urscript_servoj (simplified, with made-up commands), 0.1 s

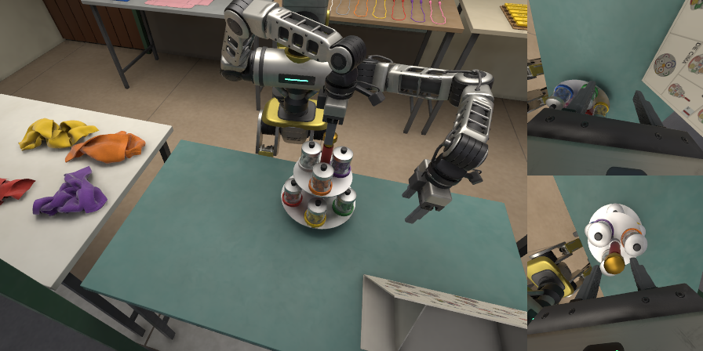R joints 146 -15 -121 65 -22 85 156, 369 114 327, -1 0 -100, 99 -12 -1, 52. L joints 117 58 -111 82 -67 91 -69, 480 337 202, -1 -17 -99, 100 -3 -1, 68. Torso joints 340. Base. Camera 967 53 832, -64 -13 -76, -18 98 -2
right: servoj([2.5452, -0.2545, -2.1113, 1.1362, -0.3792, 1.4871, 2.7249])
right: rq_move(135)
left: servoj([2.0338, 1.0078, -1.9368, 1.4361, -1.1729, 1.5809, -1.2031])
left: rq_move(97)
set_torso([0.340])
set_base([0.000, 0.000, 0.0000])

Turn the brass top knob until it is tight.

right: servoj([2.5713, -0.1838, -2.1126, 1.1791, -0.3868, 1.5108, 2.7019])
left: servoj([2.0339, 1.0068, -1.9368, 1.4360, -1.1728, 1.5810, -1.2021])
